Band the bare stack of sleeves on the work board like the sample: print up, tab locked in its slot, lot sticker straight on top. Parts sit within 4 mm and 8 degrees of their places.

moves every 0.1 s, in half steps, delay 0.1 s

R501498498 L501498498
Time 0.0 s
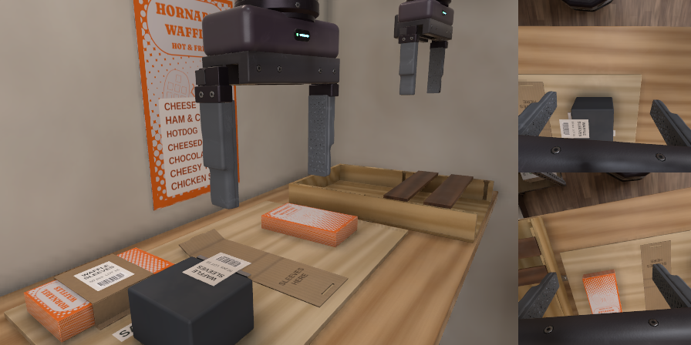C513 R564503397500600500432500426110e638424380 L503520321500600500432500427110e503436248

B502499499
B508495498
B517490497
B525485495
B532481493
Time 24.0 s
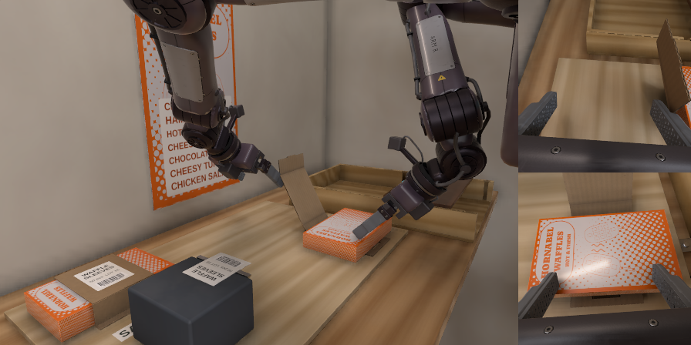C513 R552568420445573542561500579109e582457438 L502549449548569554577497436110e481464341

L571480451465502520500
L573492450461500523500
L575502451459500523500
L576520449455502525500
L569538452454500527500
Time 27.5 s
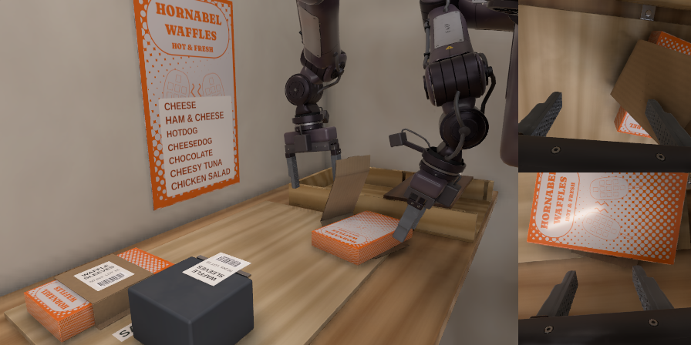C513 R566567407471593521561501579064e599460451 L527553444511599491578486440098e518458375

L425498461e450500474
L429498458e456498476
L457500474
L488500490
hold
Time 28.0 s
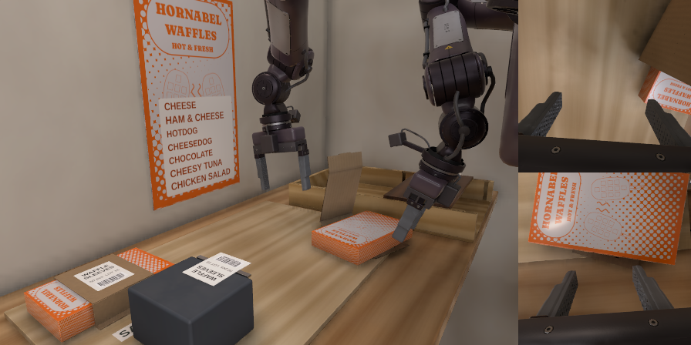C513 R565567407471593522561500579064e599460451 L511553437512599492578486440098e509457370

hold
hold
hold
R499498494 L499500494
R497500493 L499500494
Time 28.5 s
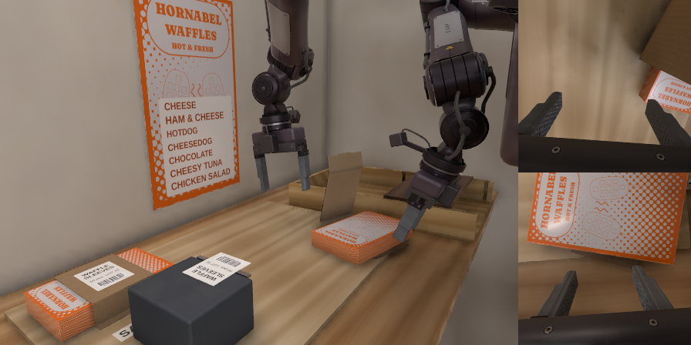C513 R566567407471593522561500579064e599460451 L512553437511599492579486440098e509457370

hold
hold
L501498496
hold
B497499500
B486496500
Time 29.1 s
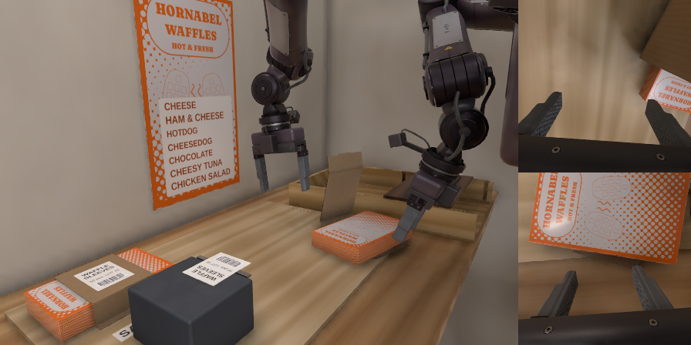C513 R565567406471593522561500579064e599460450 L511553437511599492579486440098e509457369

B472492501
B465489501
B470490501
B484495500
hold
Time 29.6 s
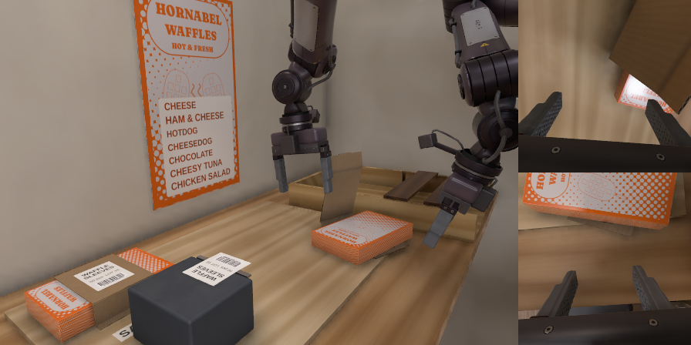C513 R579567398470593522561501580064e611460443 L526552428511599492579487440098e522457362

hold
hold
hold
hold
hold
